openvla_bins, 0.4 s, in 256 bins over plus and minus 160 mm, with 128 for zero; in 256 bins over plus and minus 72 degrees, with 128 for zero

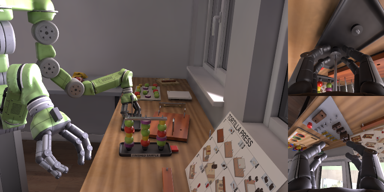R -176 166 606, 53 83 -15, 58 -23 78, 53, tips 18 -35 146, 18 34 146, -18 34 146, -18 -34 146. L -71 131 1462, 16 99 -1, 84 -14 52, 28, tips 18 22 147, 18 -22 146, -18 -22 147, -18 22 147. Base. Camera 585, 2 -96 -29

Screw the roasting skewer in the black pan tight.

128 128 128 128 128 128 108 128 128 128 128 128 128 128 128 128 128 128 128 127 127 128 129 106 121 57 128 128 128 128 128 128 128 128 128 128 128 128 128 128 128
